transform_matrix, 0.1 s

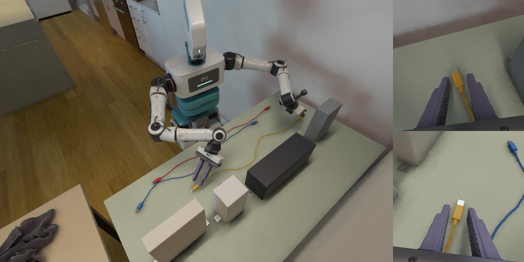R 567 -302 51, 22 -64 -74, -94 -35 2, 31. L 502 468 53, 0 67 -75, 100 -1 -1, 31. Base. Camera 1036 -492 964, -62 28 -74, 49 87 -8
right matrix: 0.265 -0.938 0.222 0.567 -0.687 -0.345 -0.640 -0.302 0.677 0.018 -0.736 0.051; gripper: 0.031
left matrix: 0.009 1.000 -0.003 0.502 0.746 -0.005 0.666 0.468 0.666 -0.008 -0.746 0.053; gripper: 0.031
base: 0.000 0.000 0.000

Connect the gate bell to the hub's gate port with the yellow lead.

right matrix: 0.236 -0.950 0.205 0.568 -0.702 -0.312 -0.640 -0.302 0.672 0.007 -0.740 0.043
left matrix: -0.069 0.996 -0.059 0.500 0.754 0.091 0.650 0.473 0.653 0.001 -0.757 0.043
